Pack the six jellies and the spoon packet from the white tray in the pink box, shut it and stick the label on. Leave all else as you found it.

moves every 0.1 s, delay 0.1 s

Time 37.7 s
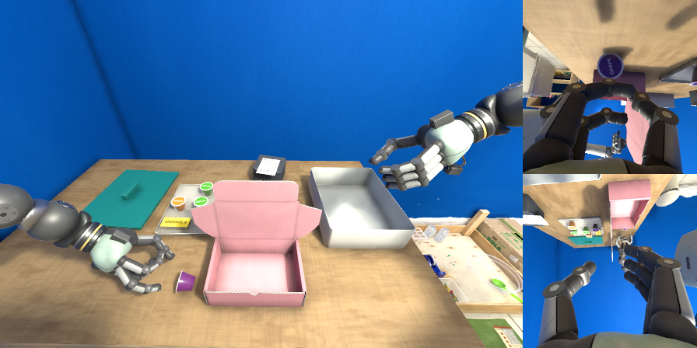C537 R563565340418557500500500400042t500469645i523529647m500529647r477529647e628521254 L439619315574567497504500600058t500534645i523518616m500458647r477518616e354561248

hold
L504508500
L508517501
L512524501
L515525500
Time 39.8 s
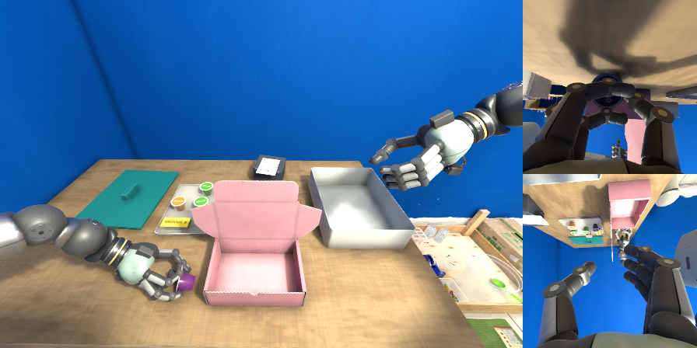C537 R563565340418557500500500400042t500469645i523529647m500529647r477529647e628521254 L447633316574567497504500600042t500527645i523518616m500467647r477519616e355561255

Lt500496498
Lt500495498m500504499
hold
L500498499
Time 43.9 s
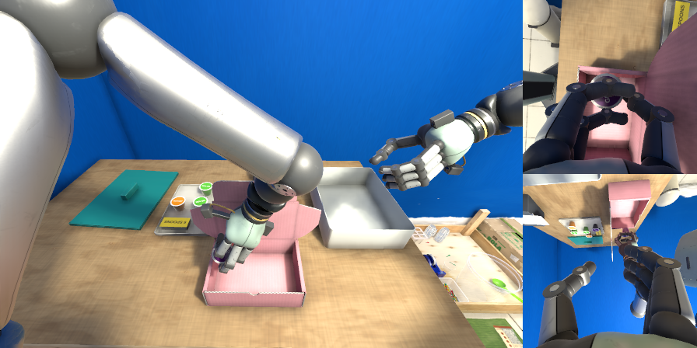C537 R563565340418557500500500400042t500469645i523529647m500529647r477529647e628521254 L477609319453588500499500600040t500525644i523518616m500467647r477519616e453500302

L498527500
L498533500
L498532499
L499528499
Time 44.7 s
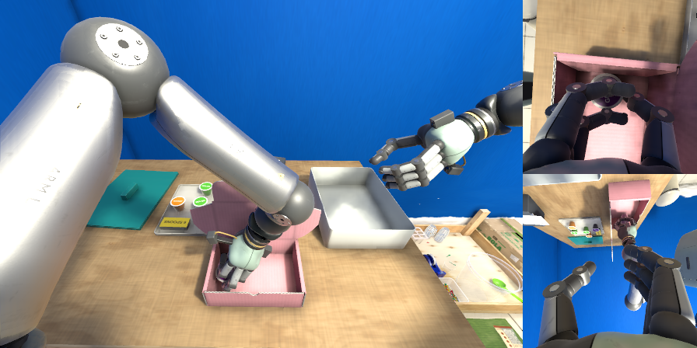C537 R563565340418557500500500400042t500469645i523529647m500529647r477529647e628521253 L477630319453588500499500600040t500525644i523518616m500467647r477519616e458513311

hold
hold
Lt500506500m500494500r500499500
hold
Lt500506500m500494500
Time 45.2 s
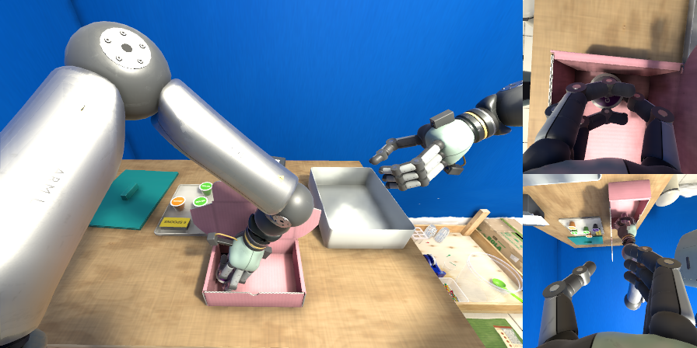C537 R563565340418557500500500400042t500469645i523529647m500529647r477529647e628521254 L477631319453588500499500600042t500526644i523518616m500466647r477519615e458513311

Lt500506500m500494500
Lm500496500
hold
Lt500502501r500501500
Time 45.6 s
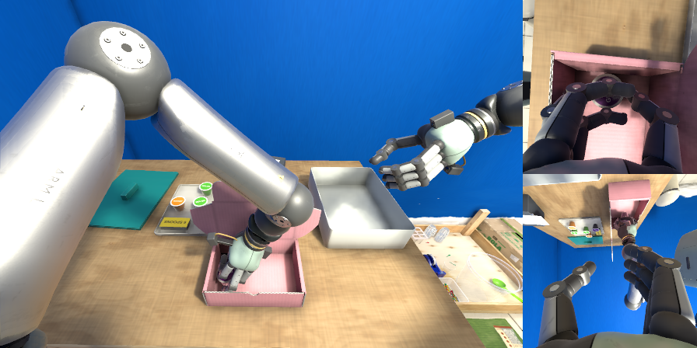C537 R563565340418557500500500400042t500469645i523529647m500529647r477529647e628521254 L477631319453588500499500600056t500533644i523518616m500459647r477518616e458513311

Lt500501501
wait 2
L499489499
L498477499
L494464499500499500500m500499499
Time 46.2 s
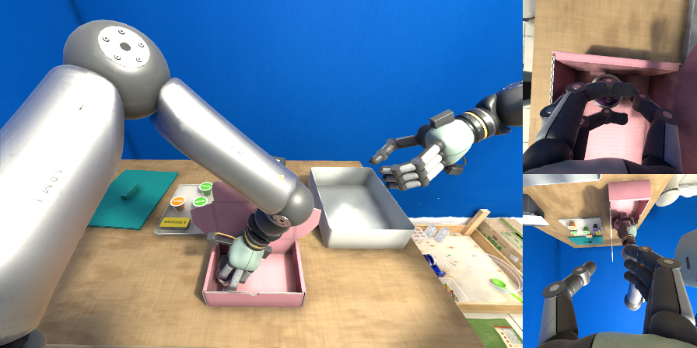C537 R563565340418557500500500400042t500469645i523529647m500529647r477529647e628521253 L477629319453588500499500600058t500534645i523518616m500458647r477519616e457512310

L486459498500498499500
L469469499500497495500e455476488
L452483500500495491500e434485490
L443493500501494490500e424494489
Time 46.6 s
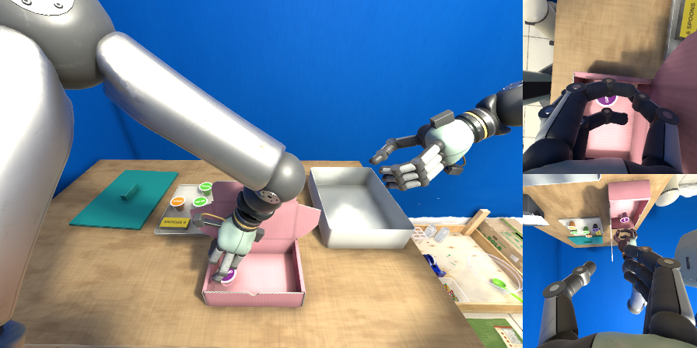C537 R563565340418557500500500400042t500469645i523529647m500529647r477529647e627521254 L470615319456590499497499600059t500534645i523518616m500457647r477519615e444502305

L443497501501493490500e424501485
L446498507501493490500e427507481
L451498517501493490500e435512480
L462498532501494490500e449521489
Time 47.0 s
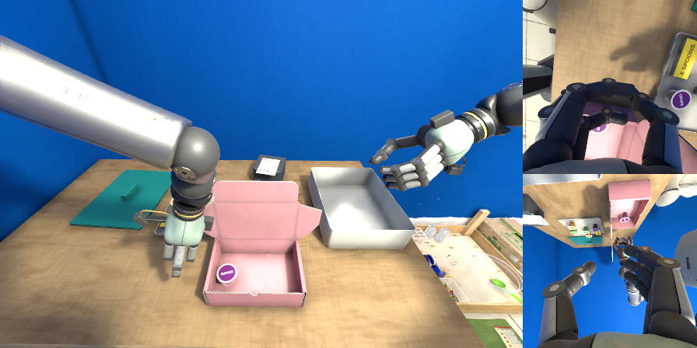C537 R563565340418557500500500400042t500469645i523529647m500529647r477529647e628521254 L448613320471596497487500599059t500534645i523518616m500457646r477519615e412501298

L475499544501494490500e466525500
L491500550501493491500
L506499551502494491500e502518516
L517498550502494491500e509519520
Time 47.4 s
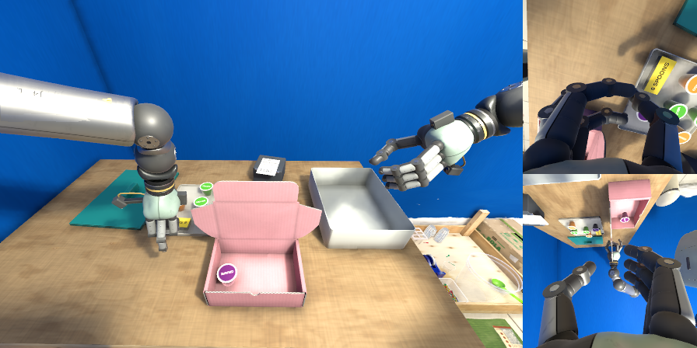C537 R563565340418557500500500400042t500469645i523529647m500529647r477529647e629521254 L437613338487599495477502597059t500534645i523518616m500457646r477519615e396510296

L521499547502494490500e516516522
L523499547502494490500e519517523
L524499547502494490500e521520524
L524500548501494490500
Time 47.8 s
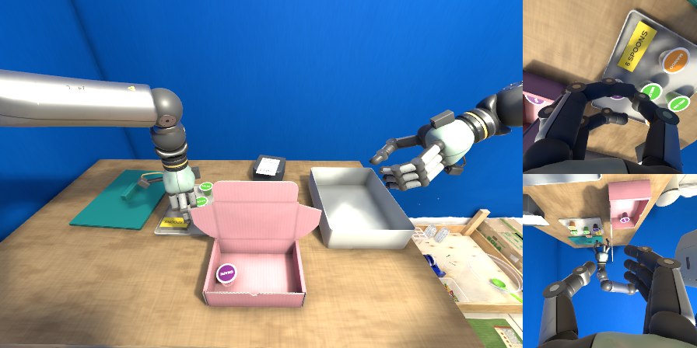C537 R563565340418557500500500400042t500469645i523529647m500529647r477529647e628521253 L445612360501600497469504595059t500534645i523518616m500457646r477519615e401517304

L523499548502494490500
L523499548502494491500
L523498547502494490500e536523523
L523499545502494490500
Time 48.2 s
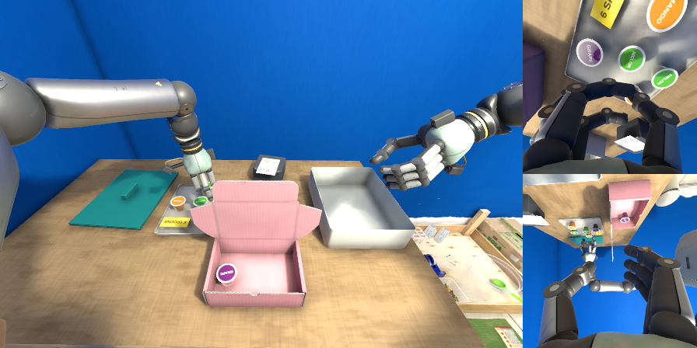C537 R563565340418557500500500400042t500469645i523529647m500529647r477529647e628521253 L455612381516599498461508592059t500534645i523518616m500457646r477519615e413525314

L520500542502494491500
L515499533502495493500
L510498521502497496500
L504498510
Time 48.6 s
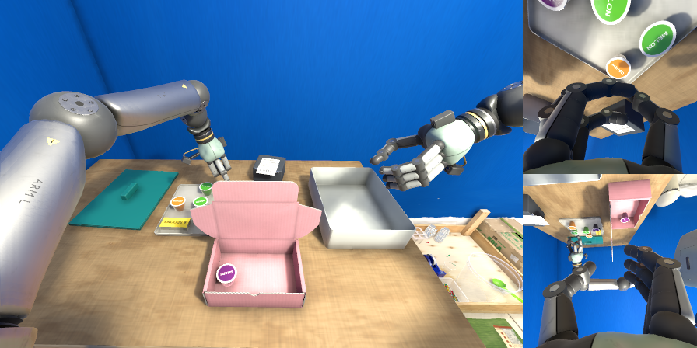C537 R563565340418557500500500400042t500469645i523529647m500529647r477529647e628521253 L464613399528596501455512588059t500534645i523518616m500457646r477519615e429534321

L501498502501499499500
hold
hold
hold
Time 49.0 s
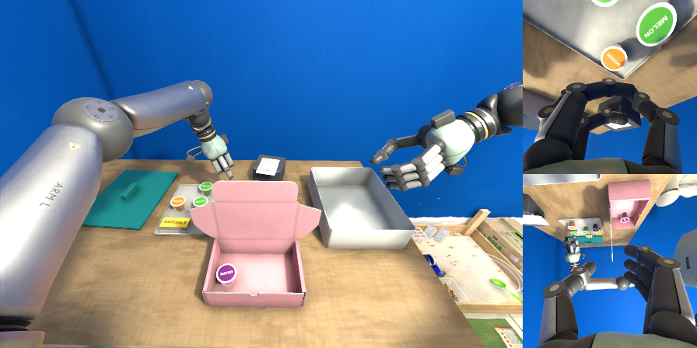C537 R563565340418557500500500400042t500469645i523529647m500529647r477529647e628521253 L466612402530595503454512588059t500534645i523518616m500457646r477519615e433536322

hold
hold
L499499497
hold
hold
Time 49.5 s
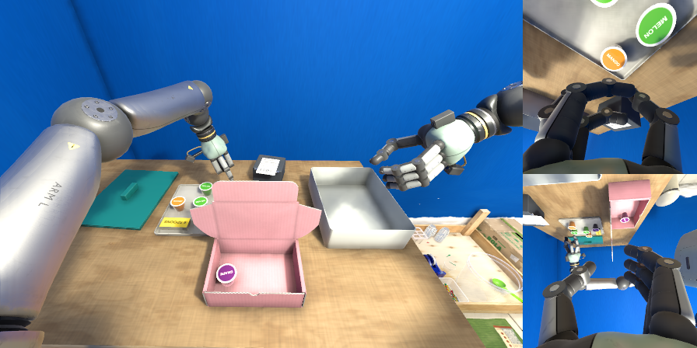C537 R563565340418557500500500400042t500469645i523529647m500529647r477529647e628521253 L466612402530595503454512588059t500534645i523518616m500457646r477519615e432536322

hold
L497509497
L494520495
L491532494
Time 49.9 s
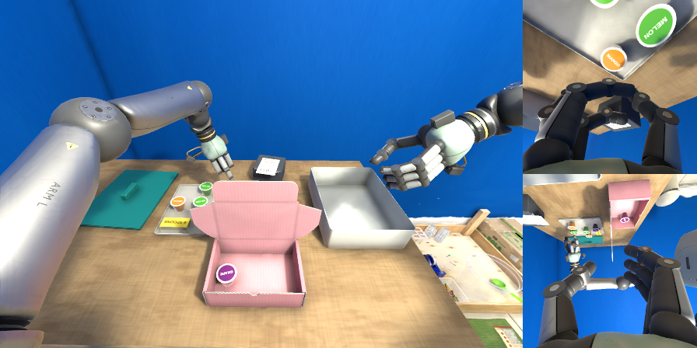C537 R563565340418557500500500400042t500469645i523529647m500529647r477529647e628521253 L465614402530595503454512588059t500534645i523518616m500457646r477519615e431536322

L490537495
L493532496
L497521498
L499511498
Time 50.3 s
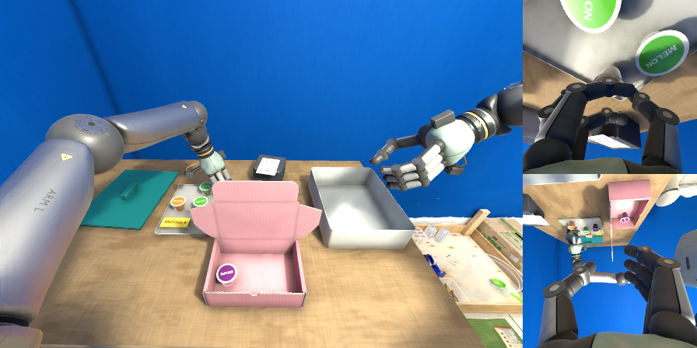C537 R563565340418557500500500400042t500469645i523529647m500529647r477529647e628521253 L463628400530595503454512588059t500534645i523518616m500457646r477519615e426543323

hold
L500499498
hold
hold
hold
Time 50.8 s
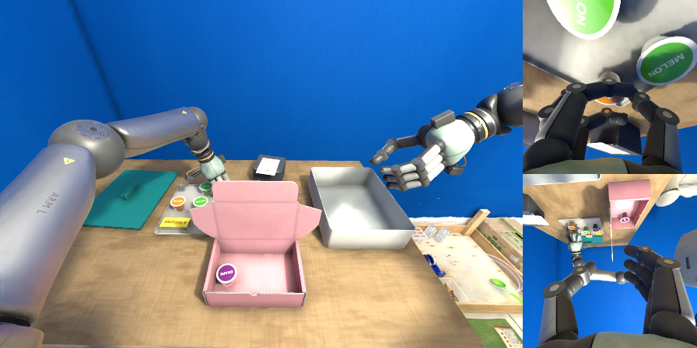C537 R563565340418557500500500400042t500469645i523529647m500529647r477529647e628521253 L462631400530595503454512588059t500534645i523518616m500457646r477519615e425545323

Lt500494500m500505500
hold
Lt500494500
Lt500495500m500504500
hold
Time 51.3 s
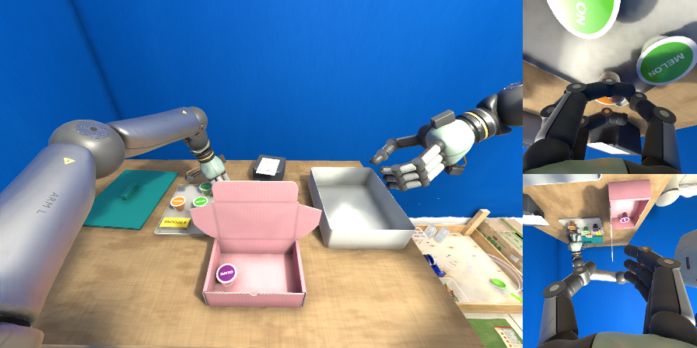C537 R563565340418557500500500400042t500469645i523529647m500529647r477529647e628521253 L462631400530595503454512588049t500529645i523518616m500462646r477519615e425545323

Lm500504501
hold
Lt500498500m500504500
Lt500497500m500505500
Lt500496499
Lt500496499
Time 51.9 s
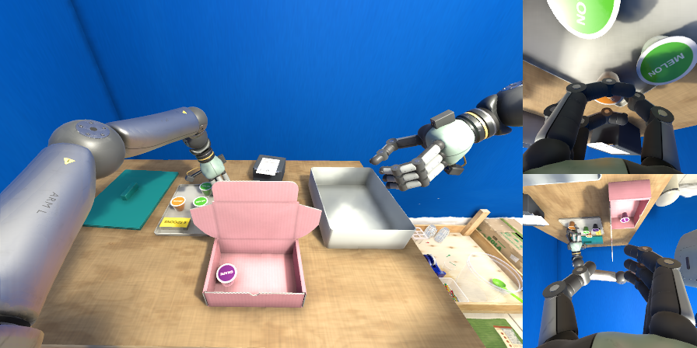C537 R563565340418557500500500400042t500469645i523529647m500529647r477529647e628521253 L462631400530595503454512588044t500526645i523518616m500465647r477519615e425545323

Lt500496498
L499498498
L499489498
L499478497
L498466493
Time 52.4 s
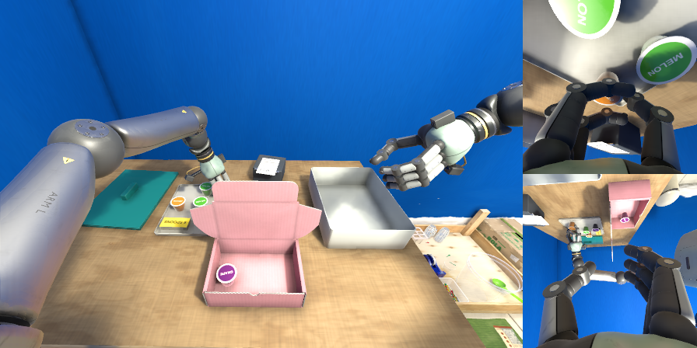C537 R563565340418557500500500400042t500469645i523529647m500529647r477529647e628521253 L462629400530595503454512588042t500525644i523518616m500465648r477519615e425544323

L494459487
L487464474
L481474461
L477482453
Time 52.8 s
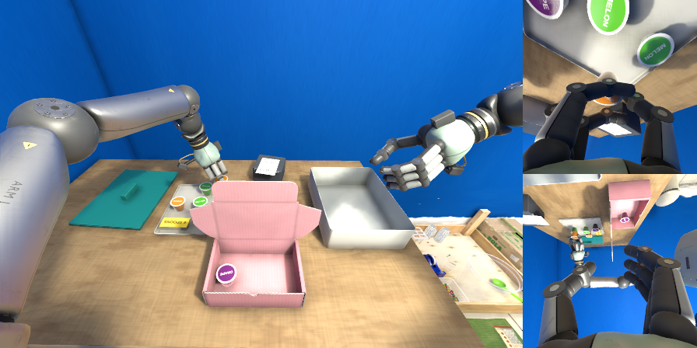C537 R563565340418557500500500400042t500469645i523529647m500529647r477529647e628521253 L460614395530595504453511588041t500525644i523518616m500465648r477519615e416534318

L477486452
L478488452499500500500e456494472
L479488452499499500500e460496471
L479487452e462501470
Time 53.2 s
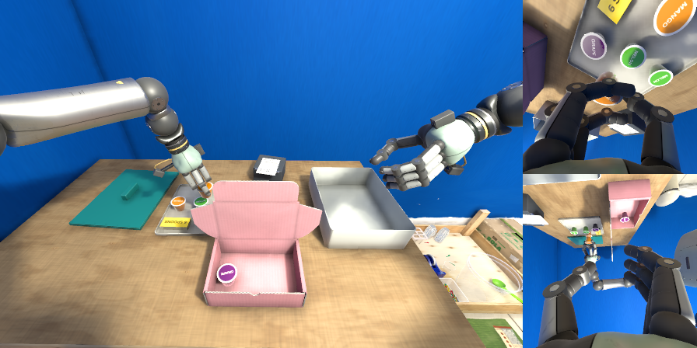C537 R563565340418557500500500400042t500469645i523529647m500529647r477529647e629521253 L451608375530595504453511588041t500525644i523518616m500465648r477519615e394530306

L478487452e465503469
L479487451e468505468
L482487450499500500500e471504467
L490489449e476502468
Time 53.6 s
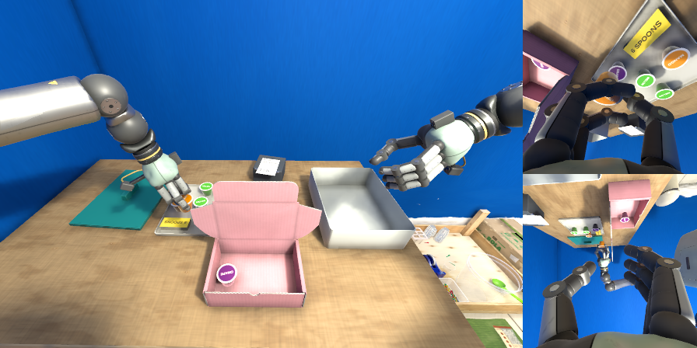C537 R563565340418557500500500400042t500469645i523529647m500529647r477529647e628521253 L442602355530595504452511587041t500525644i523518616m500465648r477519615e376532291

L499491448499500500500e480505472
L509494448e485508479
L518496451499499500500e491506487
L528499456e497500496
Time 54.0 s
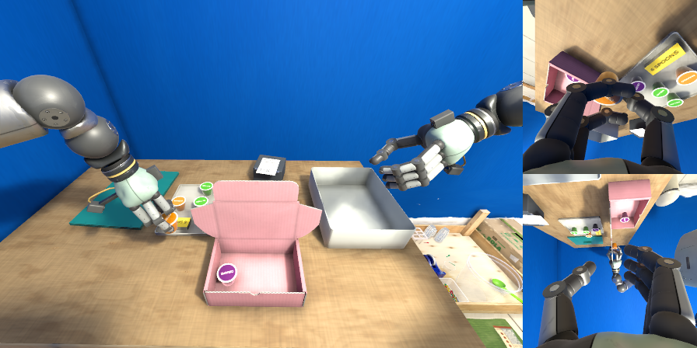C537 R563565340418557500500500400042t500469645i523529647m500529647r477529647e628521254 L441599333530595505452511587041t500525644i523518616m500465648r477519615e367535278

L535501462e505492505
L543503472e514484517
L549505482e524479528
L552508494499499499500e533480536
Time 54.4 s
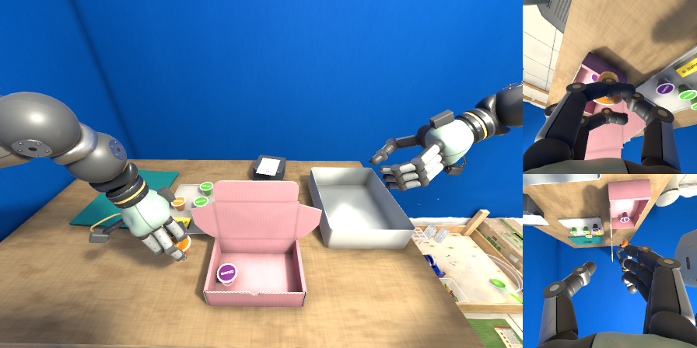C536 R563565340418557500500500400042t500469645i523529647m500529647r477529647e628521254 L455599317529596505451511586041t500525644i523518616m500465648r477519615e368532279

L553509503
L553509507500500499500
L552509508
L552509508e550489535
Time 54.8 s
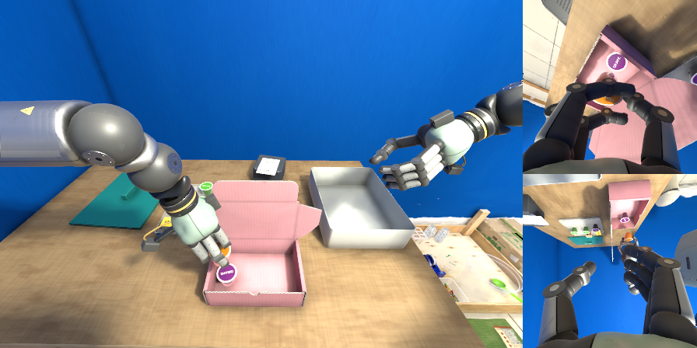C537 R563565340418557500500500400042t500469645i523529647m500529647r477529647e628521254 L477603316529596504450512586041t500525644i523518616m500465648r477519615e384523295

L552509508501499499500e552491531
L550508508e551495526
L546507507e546499521
L535505506
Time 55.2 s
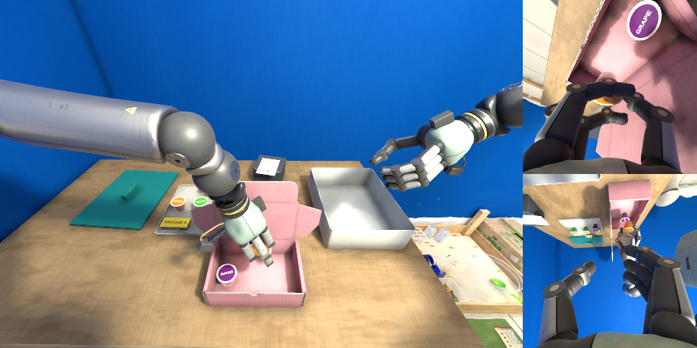C537 R563566340418557500500500400042t500469645i523529647m500529647r477529647e628521254 L499608320529596504450511586041t500525644i523518616m500465648r477519615e406520308

L523504503
L510502501
hold
hold
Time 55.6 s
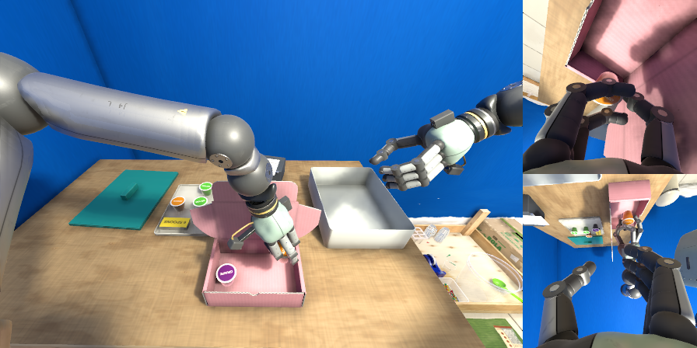C537 R563565340418557500500500400042t500469645i523529647m500529647r477529647e628521253 L510610322529595504450512586041t500525644i523518616m500465648r477519615e417520313

L499499499
L500500499
L500508499
L499517499500499500500
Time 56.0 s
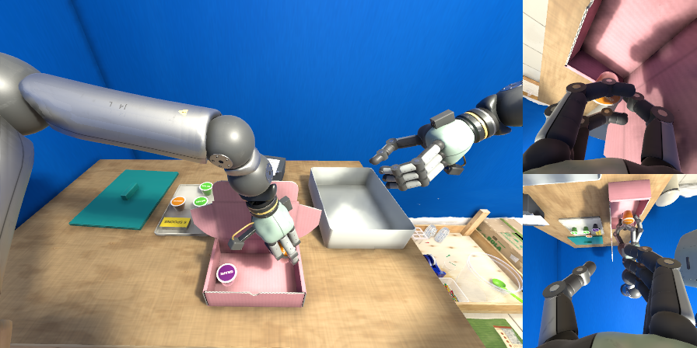C537 R563565340418557500500500400042t500469645i523529647m500529647r477529647e628521254 L510610322530595505450512586041t500525644i523518616m500465648r477519615e417520313

L499526499
L499532499
L499532499e507517509
L499528499e506514507
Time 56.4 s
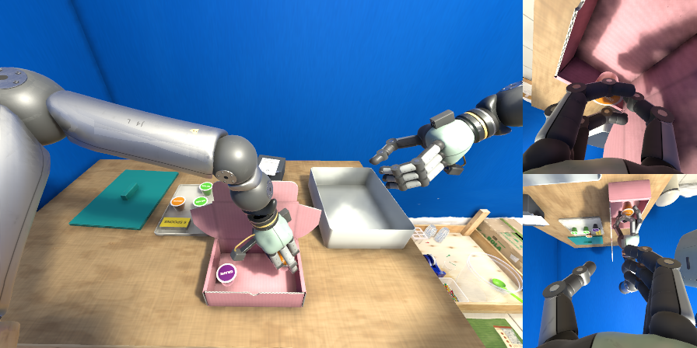C537 R563565340418557500500500400042t500469645i523529647m500529647r477529647e628521254 L510620322529595505449512585041t500525644i523518616m500465648r477519615e419526316

L499521499
L499514499
L499506500
hold
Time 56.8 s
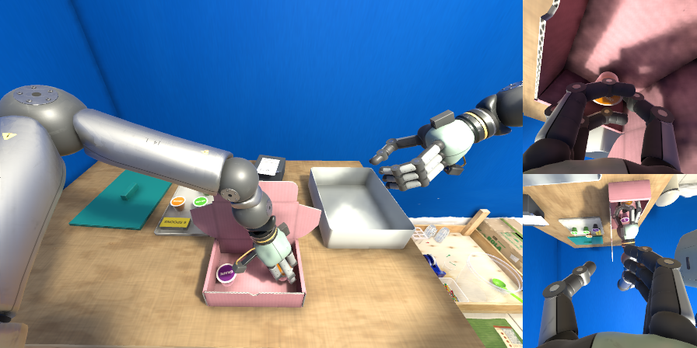C537 R563565340418557500500500400042t500469645i523529647m500529647r477529647e628521253 L510630322530595505449512585041t500525644i523518616m500465648r477519615e421531319

L499499499
hold
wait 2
L499499500
L499498501
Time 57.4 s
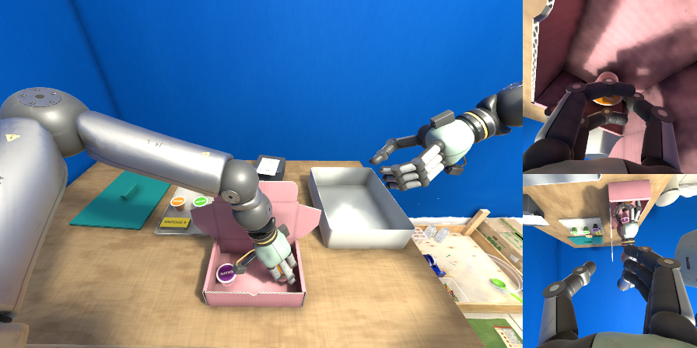C537 R563565340418557500500500400042t500469645i523529647m500529647r477529647e628521253 L511631322530595505449512585041t500525644i523518616m500465648r477519615e421532319

hold
L499499499
hold
hold
Lt500506500m500494500
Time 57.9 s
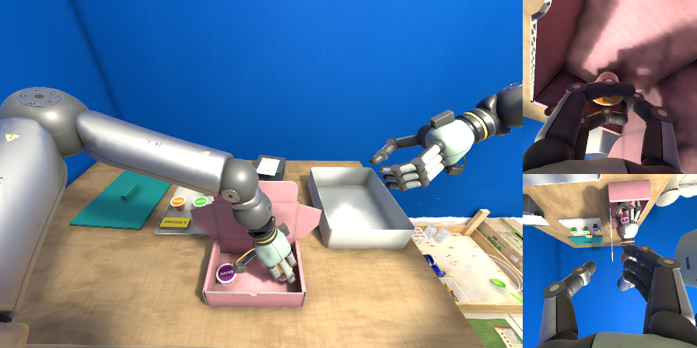C537 R563565340418557500500500400042t500469645i523529647m500529647r477529647e628521253 L510631322530595505449512585041t500525644i523518616m500465648r477519615e421531319

hold
Lt500506500m500494500
Lt500507500m500495500
Lm500497499
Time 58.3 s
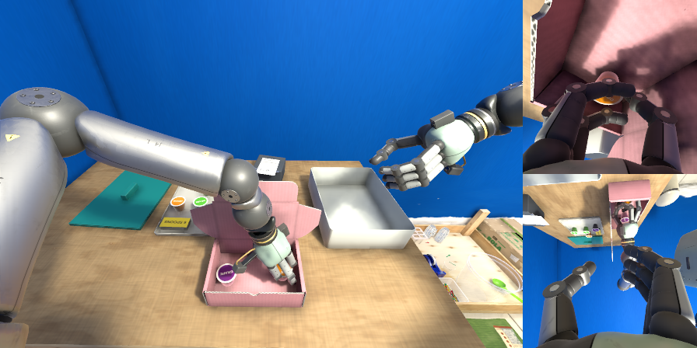C537 R563565340418557500500500400042t500469645i523529647m500529647r477529647e628521253 L511631322530595505449512585051t500530644i523518616m500460648r477519615e421531319

Lt500503501
hold
hold
hold
L499489499
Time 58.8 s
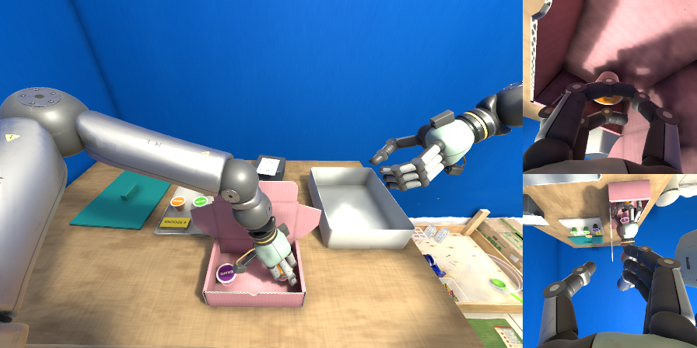C537 R563565340418557500500500400042t500469645i523529647m500529647r477529647e628521253 L511631322530595505449512585059t500534645i523518616m500457647r477519615e421531319

L497477499
L489466497500499500500
L479461494500497500500e475479484
L463469492500495500500e462484479
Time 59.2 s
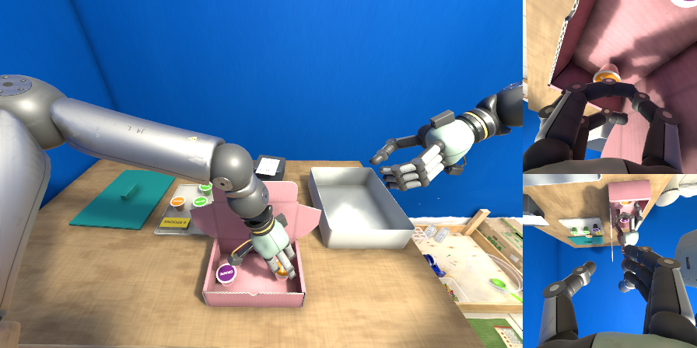C537 R563565340418557500500500400042t500469645i523529647m500529647r477529647e628521253 L507620322530595505448512585059t500534645i523518616m500457647r477519615e417527316

L452482490499494500500e453495477
L445492488498494501500e449503475
L445496489497494502500e450508474
L444498491495494503500e454511472
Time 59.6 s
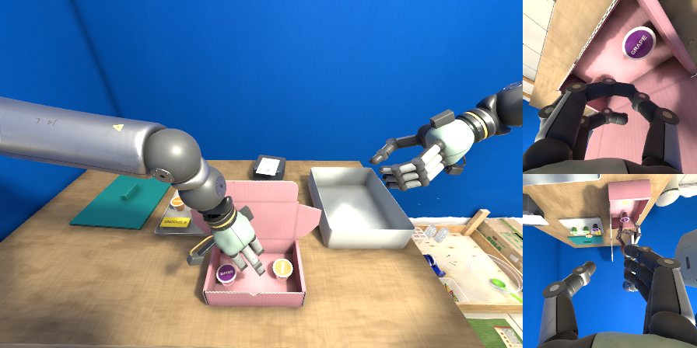C537 R563565340418557500500500400042t500469645i523529647m500529647r477529647e628521254 L487613318529596507441512580059t500534645i523518616m500457647r477519615e398523306

L445499495493493503500e458514471
L445499501495493501500e458517466
L446499509500493500500
L449499518505493499500
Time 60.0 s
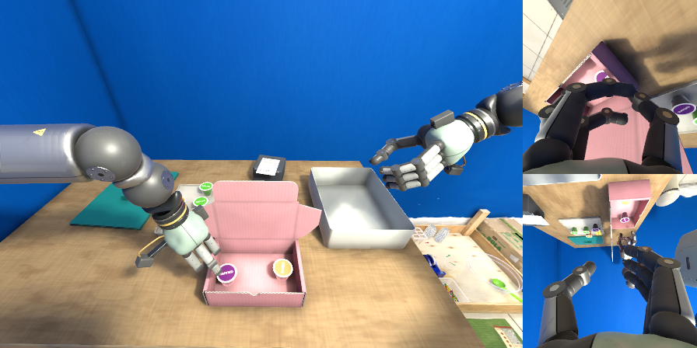C537 R563565340418557500500500400042t500469645i523529647m500529647r477529647e628521254 L464613317527596503433517572059t500534645i523518616m500457647r477519615e378530292

L452500526508493499500
L457500533505493500500
L463500539502493500500
L471499546501493501500
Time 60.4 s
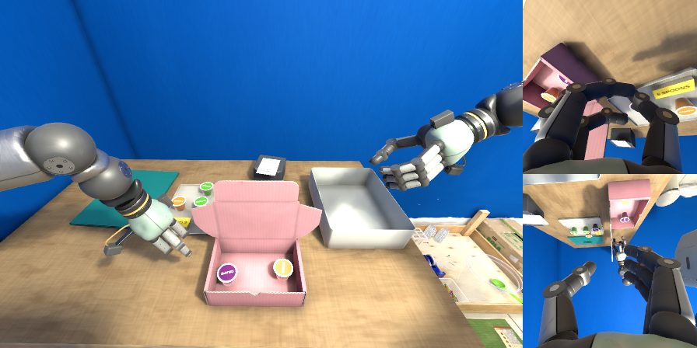C536 R563565340418557500500500400042t500469645i523529647m500529647r477529647e629521254 L444612330528595513426513566059t500534645i523518616m500457647r477519615e365541278

L478499550500492501500e512489516
L489499552500492501500
L498498554501493501500
L505498554501493500500
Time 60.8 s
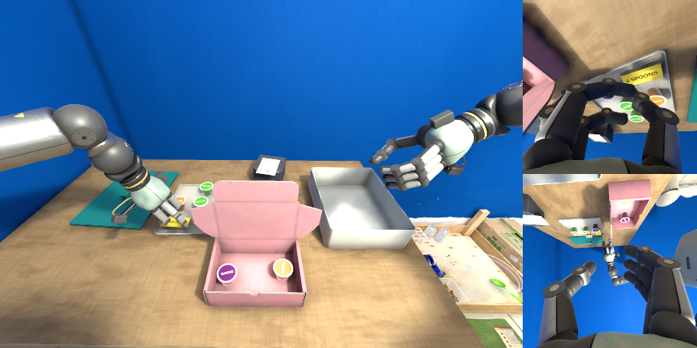C537 R563565340418557500500500400042t500469645i523529647m500529647r477529647e628521254 L436613352525595515419513557059t500534645i523518616m500457647r477519615e369538283

L509498554501493500500e533487535
L511499553501493500500e537487535
L511499553501494501500
L511499553501494500500
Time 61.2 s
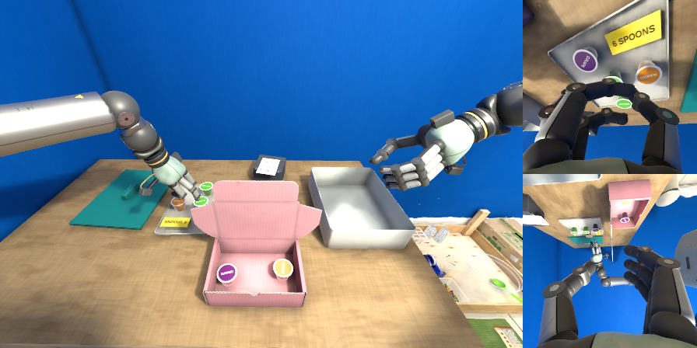C537 R563565340418557500500500400042t500469645i523529647m500529647r477529647e628521253 L439613376524596518414513549059t500534645i523518616m500457647r477519615e382533297

L512498553501493500500
L511498552501493500500
L510498547501494500500
L507499536501495500500
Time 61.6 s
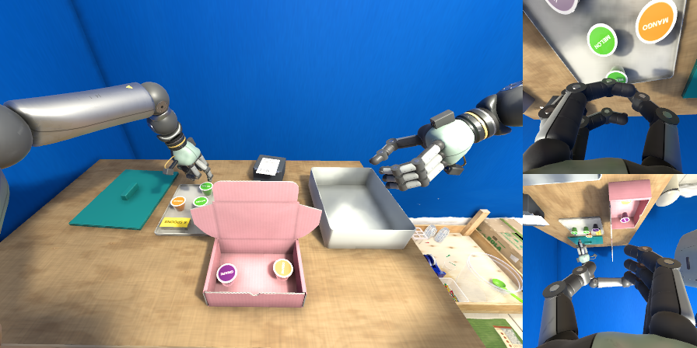C537 R563565340418557500500500400042t500469645i523529647m500529647r477529647e628521253 L443612399522596520409513540059t500534645i523518616m500457647r477519615e401533311

L505499524
L502498511501498500500
L500498502
hold
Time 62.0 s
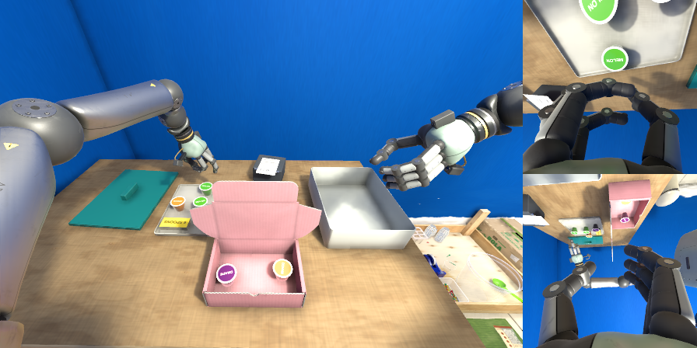C537 R563565340418557500500500400042t500469645i523529647m500529647r477529647e628521253 L445612408521595521408512537059t500534645i523518616m500457647r477519615e415535318

hold
hold
hold
hold
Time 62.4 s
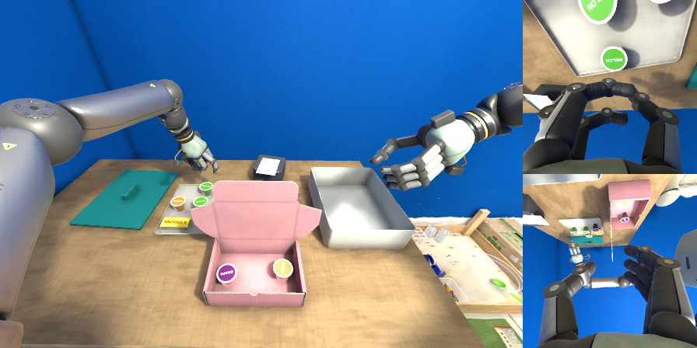C537 R563565340418557500500500400042t500469645i523529647m500529647r477529647e628521253 L445612408521595521408512537059t500534645i523518616m500457647r477519615e414535318

L501500498
hold
hold
hold
L498509495
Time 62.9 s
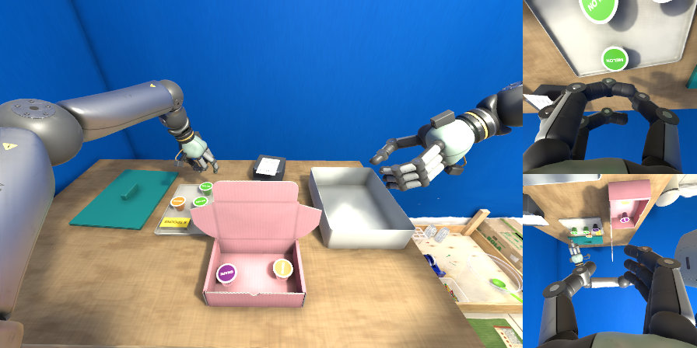C537 R563565340418557500500500400042t500469645i523529647m500529647r477529647e628521253 L445613408521595521408512537059t500534645i523518616m500457647r477519615e414535318

L497520492
L495531491
L495535491
L497532493e495513501
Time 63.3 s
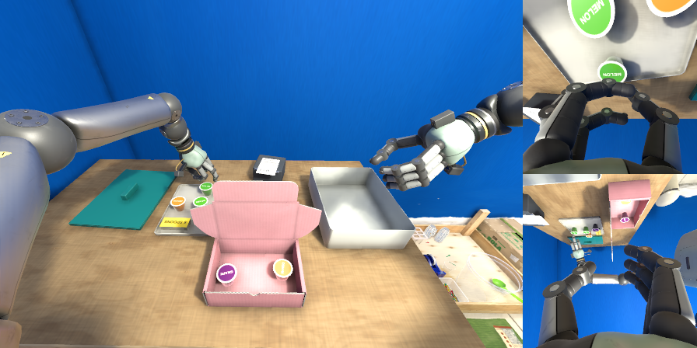C537 R563565340418557500500500400042t500469645i523529647m500529647r477529647e628521253 L444623405521595521408512537059t500534645i523518616m500457647r477519615e410539318

L499522497e501509502
L500510499
hold
hold
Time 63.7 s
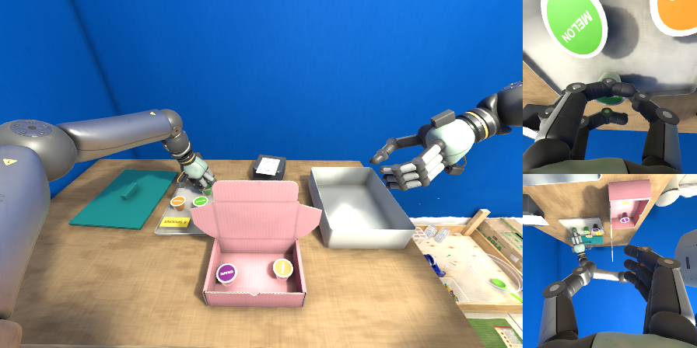C537 R563565340418557500500500400042t500469645i523529647m500529647r477529647e628521253 L444631405521595521408512537059t500534645i523518616m500457647r477519615e408543317

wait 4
L499498499
hold
hold
hold
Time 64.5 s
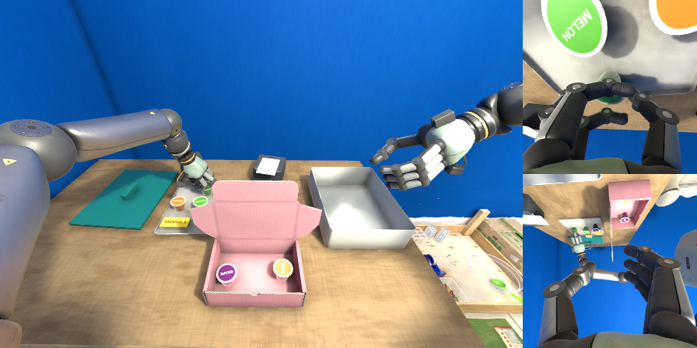C537 R563565340418557500500500400042t500469645i523529647m500529647r477529647e628521253 L444631405521595521408512537059t500534645i523518616m500457647r477519615e408543317

Lt500494500m500506500
Lm500505500
Lt500494500m500505500
Lt500495500m500504500
Lt500497500m500504500
